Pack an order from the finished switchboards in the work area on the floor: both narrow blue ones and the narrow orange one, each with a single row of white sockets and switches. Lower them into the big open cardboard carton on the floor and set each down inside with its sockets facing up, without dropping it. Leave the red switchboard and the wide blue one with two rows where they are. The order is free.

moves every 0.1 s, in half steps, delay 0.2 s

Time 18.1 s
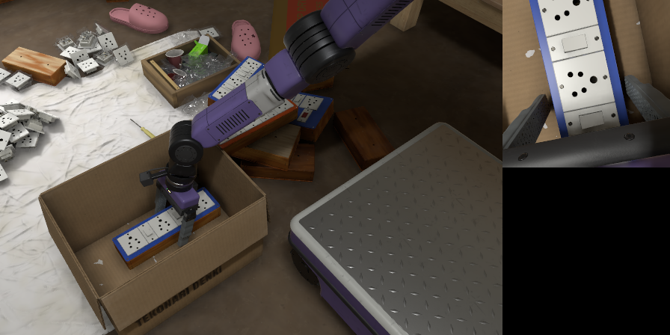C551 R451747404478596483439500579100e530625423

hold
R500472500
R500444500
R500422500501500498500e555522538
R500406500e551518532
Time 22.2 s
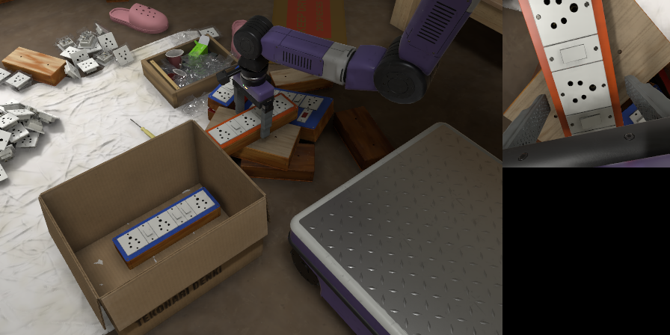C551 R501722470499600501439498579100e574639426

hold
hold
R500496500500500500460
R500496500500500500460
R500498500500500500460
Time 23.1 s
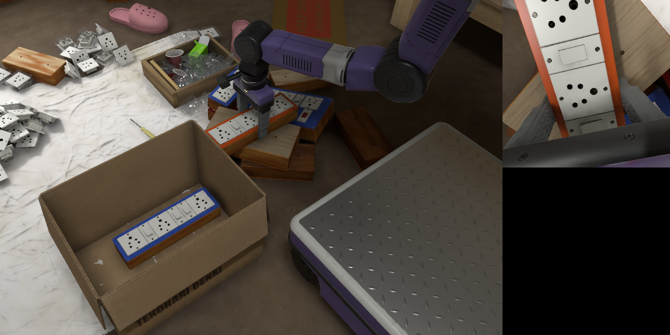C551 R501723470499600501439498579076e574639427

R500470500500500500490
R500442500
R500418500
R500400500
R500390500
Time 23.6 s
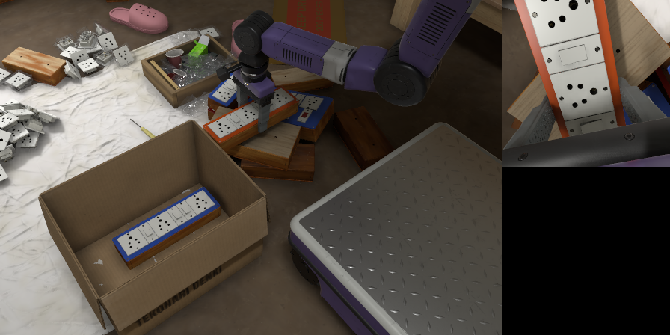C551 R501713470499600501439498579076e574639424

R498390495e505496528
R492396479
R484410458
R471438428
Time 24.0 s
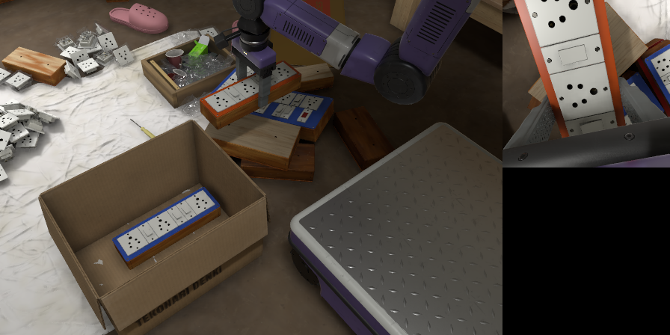C551 R500690468499600502439498580076e574639427

R463466411498500499500
R461486401
R461496401
R459498400e483498503
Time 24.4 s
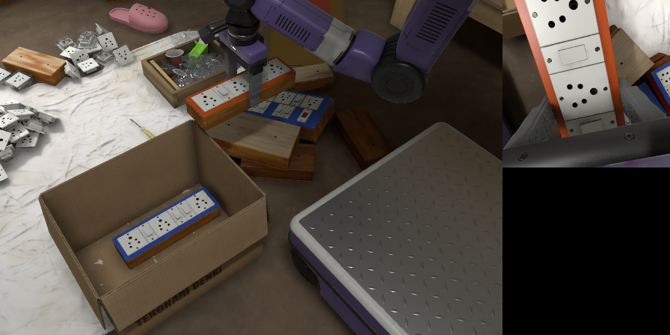C551 R493681450500600501439499580076e571639426

R459498400
R461498401
R462496399498498499500
R461496401
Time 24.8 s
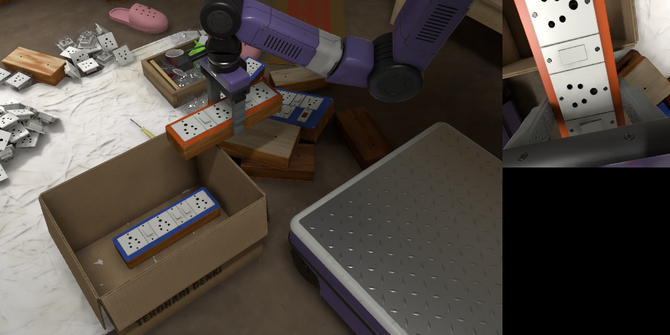C551 R484682428500600501439499580076e566638427

R459496400
R459496400e442482511
R459496402e438480507
R461496408e435480497
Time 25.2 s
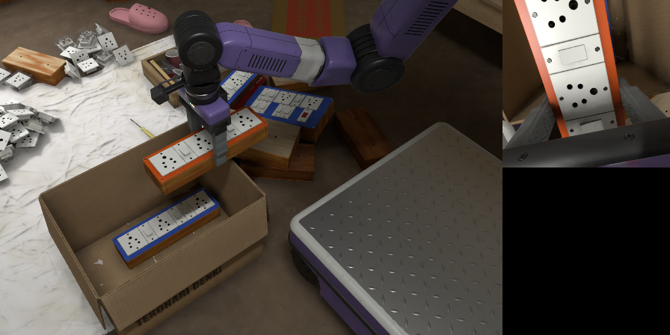C551 R476682406501600501439500579076e554635430

R463496411e442484478
R469496427e461490460
R476496445e479498455
R485496469e492500470
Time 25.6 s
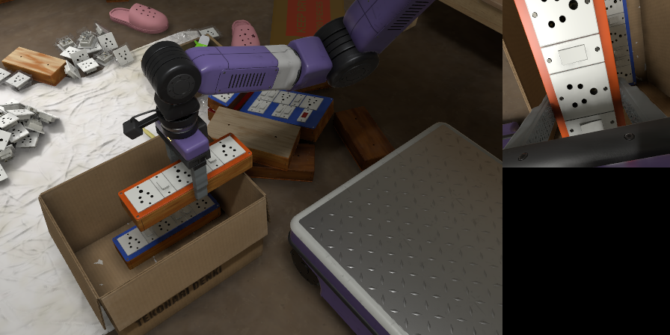C551 R468682387501600501439500579076e541631426

hold
hold
hold
R502514501499500502500
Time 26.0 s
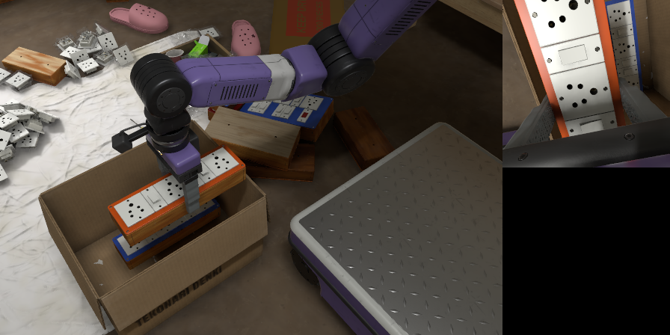C551 R466682383500600500439500579076e540631422

R503534499
R503552499
R500564500
R500580500
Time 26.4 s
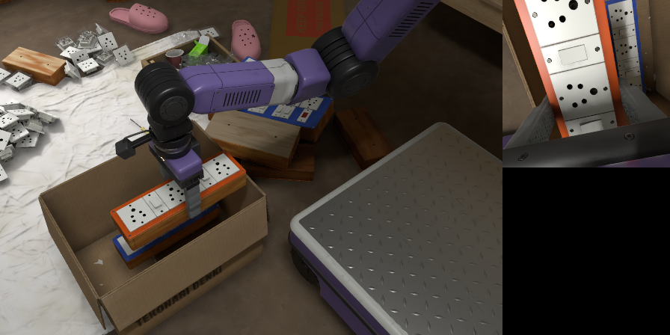C551 R467690382500600500439500579076e543632420

R500594500
R502602501e500502496
R502602501e493498497
R500600500e484494491
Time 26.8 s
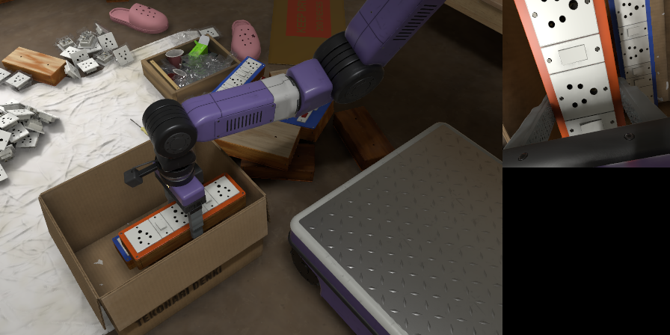C551 R467711383500600500439500579076e543633419

R500600500e473488486
R499596502
R500588500
R498562499
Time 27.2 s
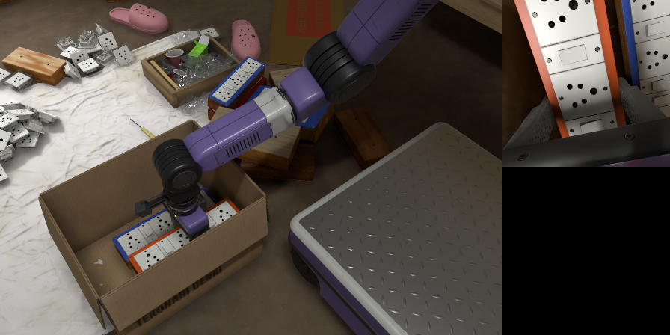C551 R467734383500600500439500579076e537630415

R498538499
R498524499
R498518499
R498508499
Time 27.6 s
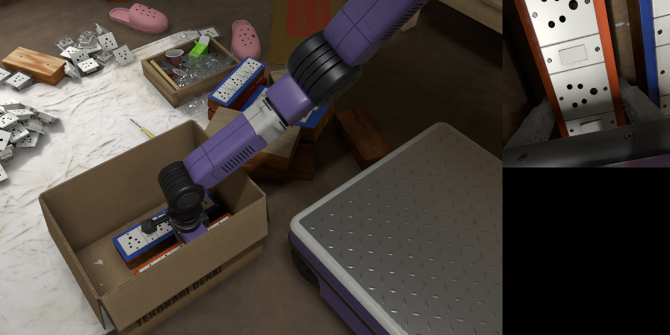C551 R467746383499600500439500579076e530627409

hold
hold
R502502501498500499512
R502498501
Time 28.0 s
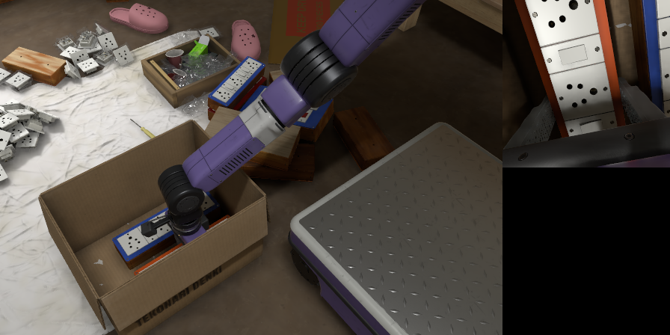C551 R466747383499600500439500579076e529626408

hold
R502498501499500502500
hold
R503498499500500500500
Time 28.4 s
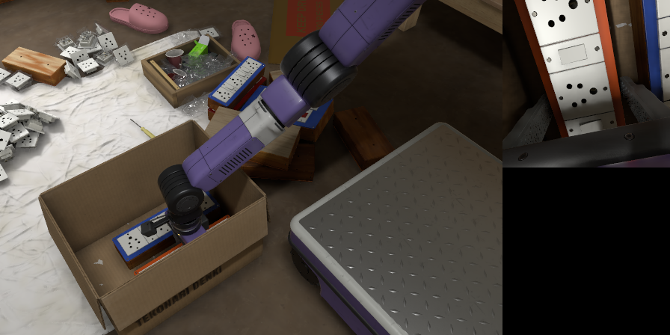C551 R466747383499600500439500579088e529626409

hold
hold
hold
R498470499
R498440499
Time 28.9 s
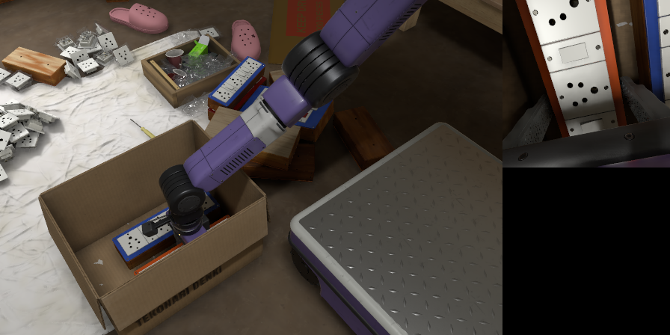C551 R467747383499600500439500579088e529626409

R500414500
R501400503502498501500e546522534
R501390503502496501500e536516527
R502388501503496499500
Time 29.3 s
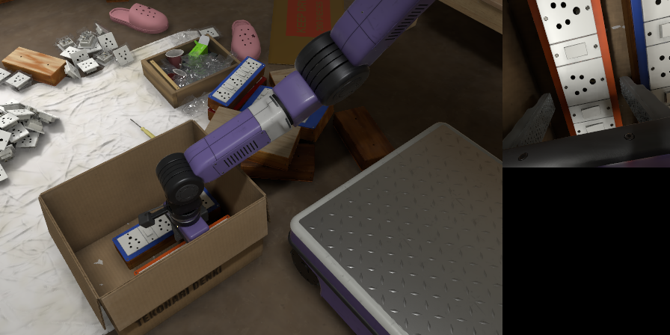C551 R467733382499600499439500579088e540631416

R503386503504496500500
R502388510
R506394527503496499500
R510400546504494500500e512502521
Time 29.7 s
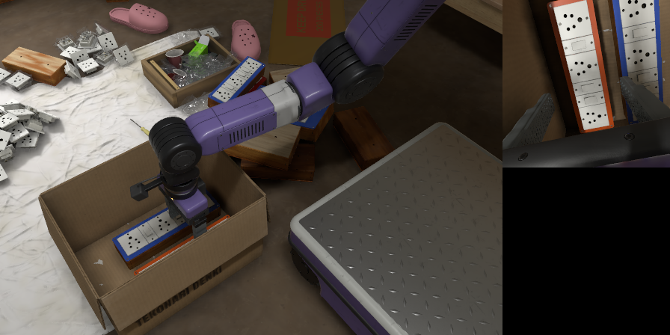C551 R467709383498600501437497577088e545633419

R514418570504494500500
R519440590506492501500
R520460601506490501500
R521476608505490502500
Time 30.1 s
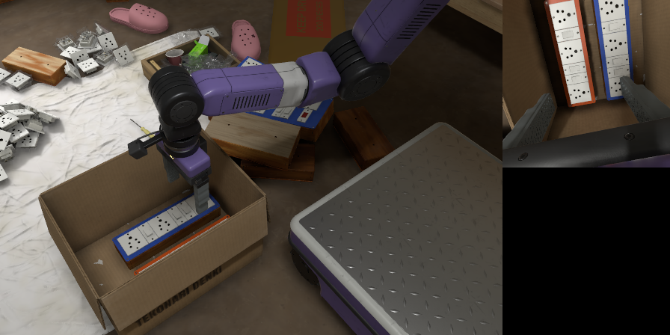C551 R469690395497600504434495575088e551635423

R522490611505492502500
R522496611506494501500
R522498611506494501500
R522498611505492502500
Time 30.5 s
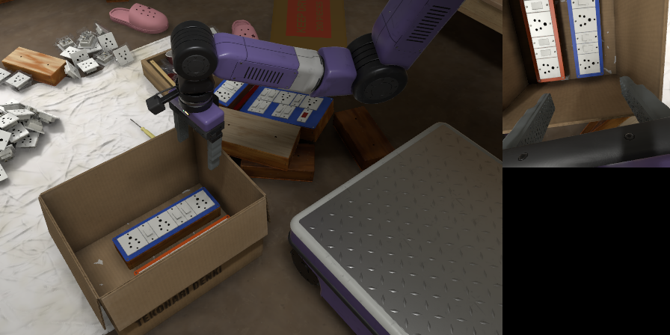C551 R473685419494600507429491570088e560638423

R520498610505492502500
R520500610506494501500
R523504609506494501500
R521510608505492502500e513500519
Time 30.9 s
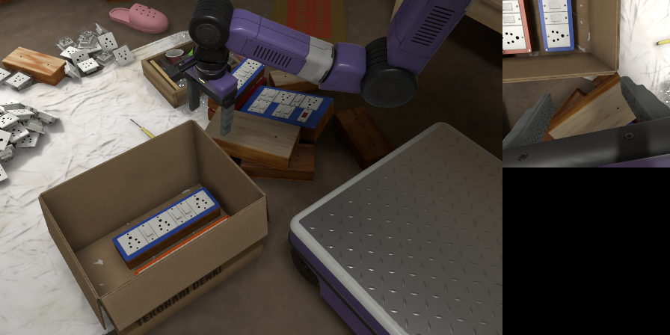C551 R478685443492599510425487565088e565638424

R521516608505492502500e513498524
R519520608505494502500e511496525
R519526603505494504500e508496526
R519530603505494504500
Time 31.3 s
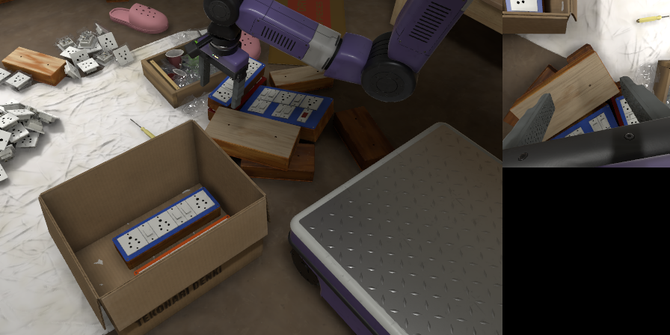C551 R482689467490599513422484560088e567638429

R520536601505494502500
R520540601505494502500
R519542599505494504500
R519542599505492504500
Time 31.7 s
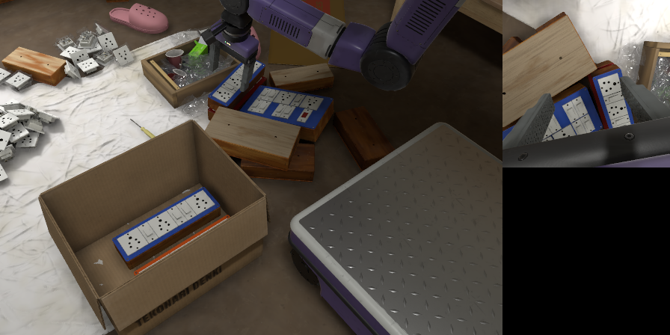C551 R486697490487598516420480556088e568636437

R518544596505492504500
R519542594505494504500
R515532575
R509520552502498501500
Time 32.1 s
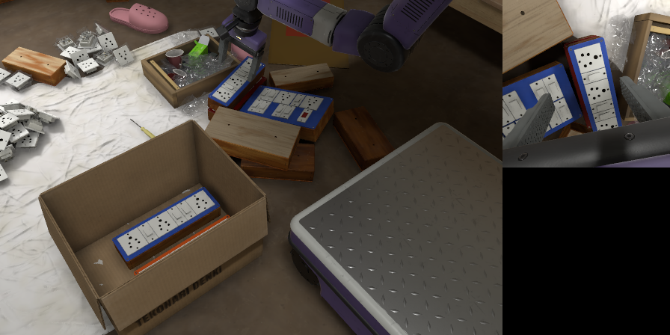C551 R491707512484597518417477551088e567632448

R506508527502498501500
R500500509
hold
hold
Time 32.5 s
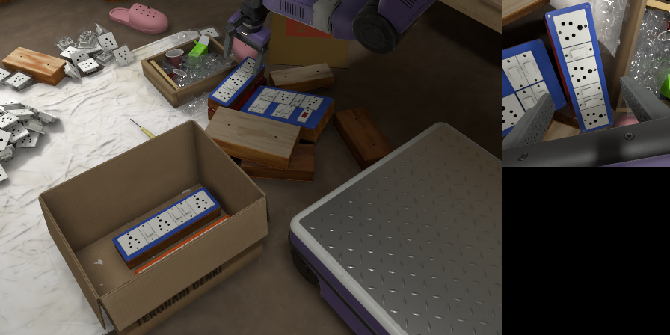C551 R493711522482597519416475549088e566629452

R496520498497500503507
R491544500494498504500e490486522
R487558501493496506500e480480530
R486562502493498506500
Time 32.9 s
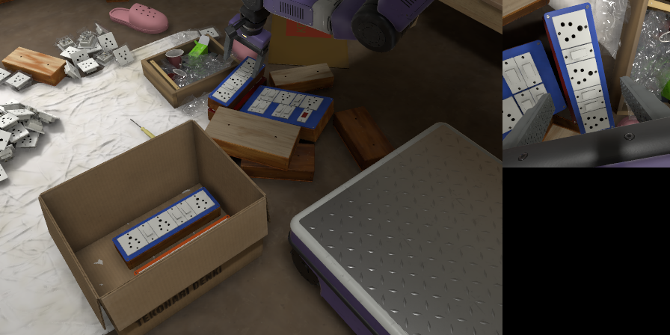C551 R491716522481597516417475549089e565628455

R488556503
R489546506499500502500
R489540504
R491532505
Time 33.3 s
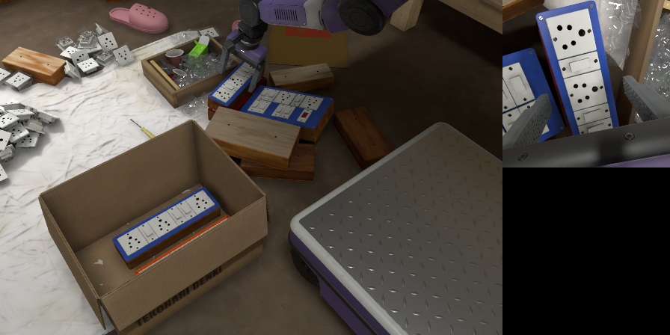C551 R488729523478597513417475549095e556622461

R497518503
hold
hold
hold
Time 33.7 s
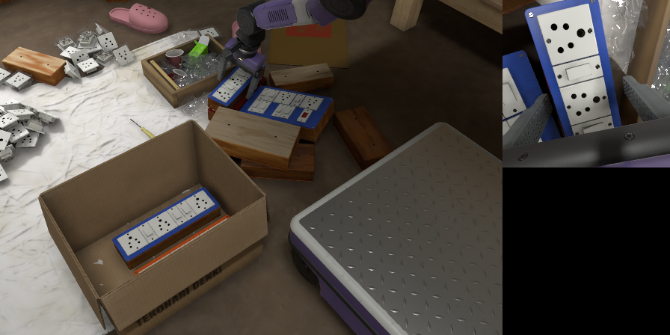C551 R487734523478597513417474549095e548617463

R500498500500500500460
R500498500500500500460
R500496500500500500460
R500496500500500500460
R500498500500500500460
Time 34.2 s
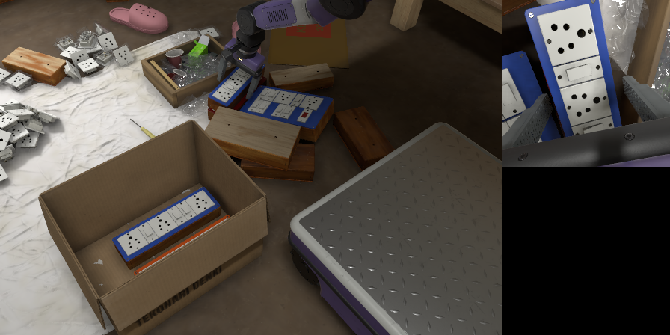C551 R487734523478597513417474549080e548617463

R500498500500500500490
R500494500500500500490
R500474500500500500490
R499448502
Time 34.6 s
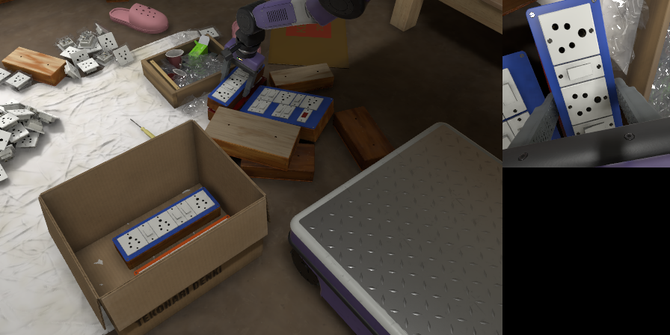C551 R487734523479597513417475549070e548617463

R500422496
R498402490
R496392485500502500500
R495390482499504497500e531514485
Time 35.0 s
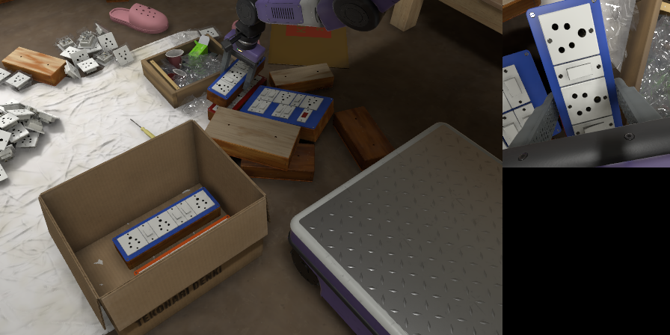C551 R487722522478597513417475549070e561625458

R494390475499504497500e521508492
R492390468498504499500
R488400453496504498500
R485412436497504497500
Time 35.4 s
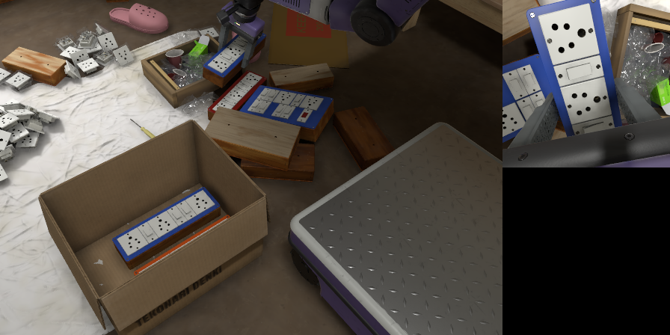C551 R486698517480597513418476552070e567628454

R481432417497506497500
R477450404495508496500
R475470394494508493500
R475482390494508493500
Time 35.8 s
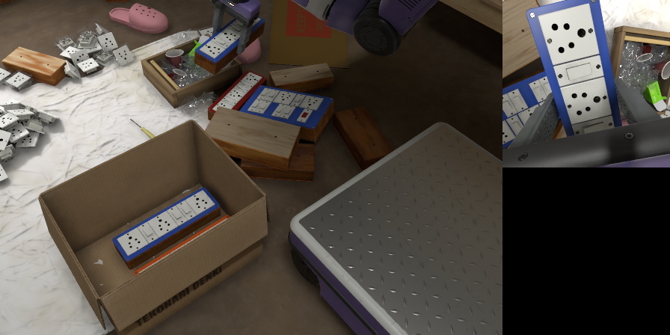C551 R483681503482598512420479556069e565631448

R475492390495508496500e489512466
R475496390495508496500e490510469
R475498390495508496500e487508470
R477498391495508496500e485506471
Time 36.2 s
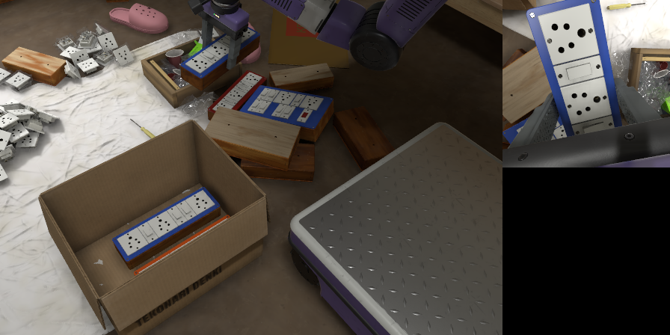C551 R478679479487599510423484562069e563634441

R477496391495508496500e483504475
R477496391495508496500e481502478
R477498391495508496500e478500481
R477498391495508496500e474498484
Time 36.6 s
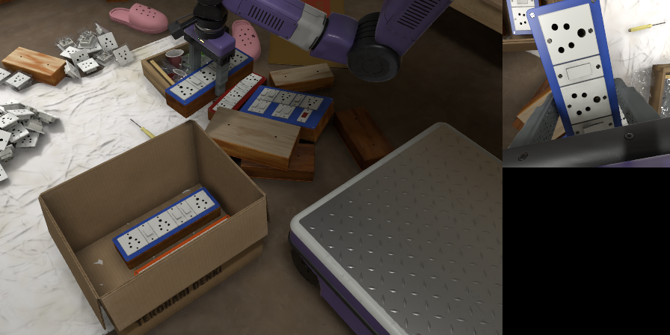C551 R473679455491599507427489568069e559635435

R476496393497508497500e471496487
R476496393495508498500e466494487
R476496393495508498500e462492487
R477496391495508496500e458488486
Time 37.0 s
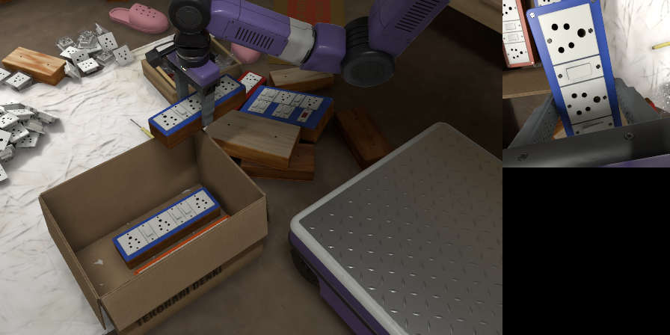C551 R468679430495600505431493572069e552634432

R476496393495508496500e455486484
R478496393495508498500e454484481
R480496412496508498500
R486496434496506498500
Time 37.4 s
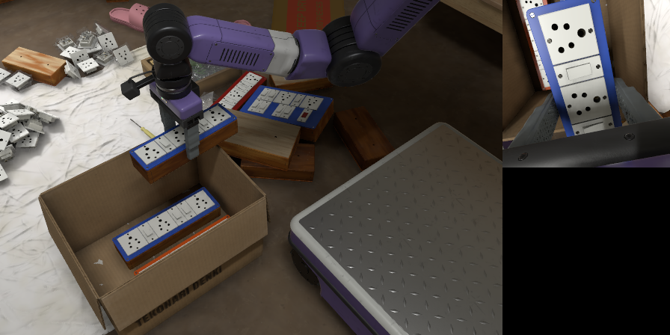C551 R463679407499600502436498577069e542631428

R491496461
hold
R500494500500500500500
hold
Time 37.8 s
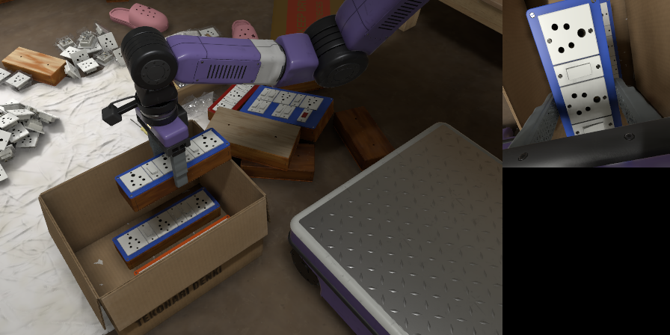C551 R460679394500600500439500579069e538629425

hold
R499496502
R499502502502500501500
R500518500506500505500
R501534498507500508500
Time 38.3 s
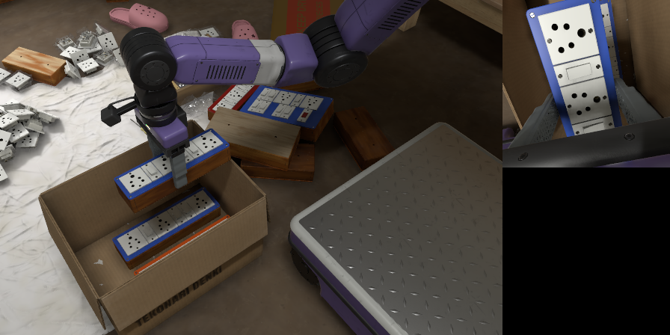C551 R460679394500600500439500579069e538629425

R502548501505500504500
R502562501
R500582500
R501596498e507506494
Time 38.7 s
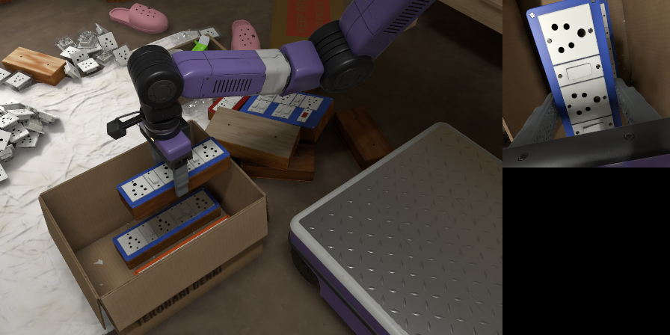C551 R460689394497600504439495579069e541631423

R502604501e501502494
R502604501e493498490
R501602498e485494489
R500592500e479492488
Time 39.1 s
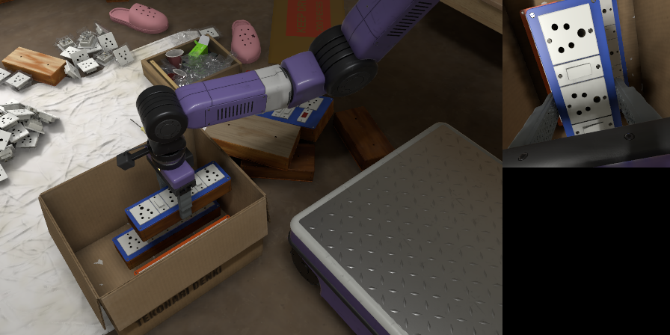C551 R460712394497600504439495579069e541631421

R500566500e481492489
R500542500e484492491
R500526500e487494494
R497516501
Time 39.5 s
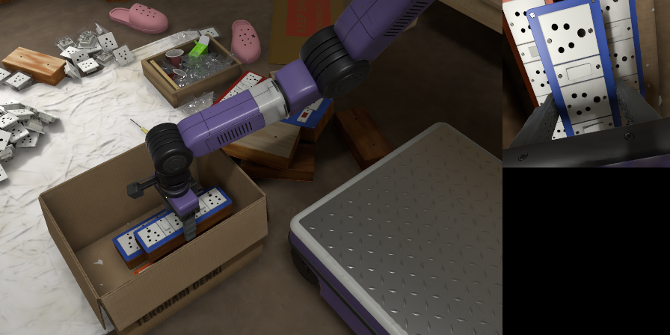C551 R460730394497600504439495579069e536630419

R499506502
hold
hold
R503500499502500501540
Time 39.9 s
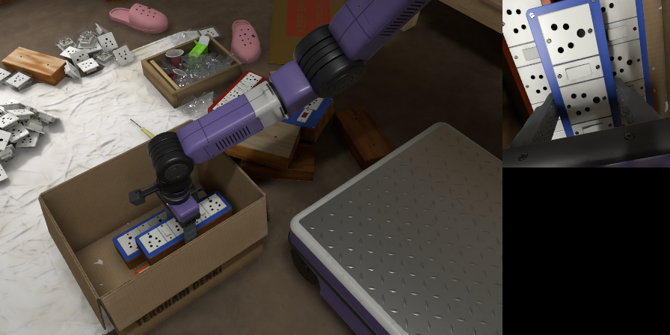C551 R460734394497600504439495579069e535629418

R503500499502500501540
R503500499500500500540
R500498500500500500529
hold
hold
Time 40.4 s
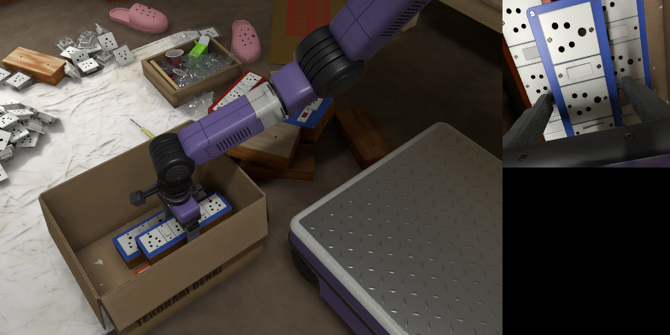C551 R460734394497600504439495579109e535629418

R500492500
R501470498
R502446496
R501426498
